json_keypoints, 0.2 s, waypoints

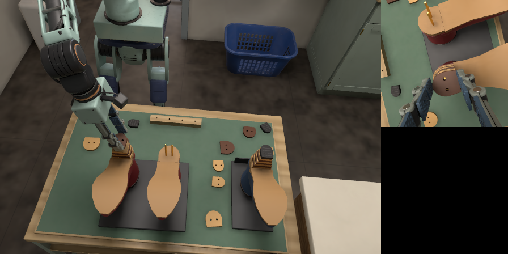R 621 108 257, -1 24 -97, 100 2 0, 44. Base. Camera 1050 302 932, -58 0 -82, -6 100 5
{"arm": {"points": [621.9, 79.6, 373.6, 589.0, 107.3, 257.0, 653.4, 108.6, 257.0]}, "base": [0.0, 0.0, 0.000]}

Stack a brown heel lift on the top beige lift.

{"arm": {"points": [621.8, 79.7, 366.8, 594.6, 107.5, 250.2, 647.8, 108.6, 250.2]}, "base": [0.1, 0.0, 0.000]}
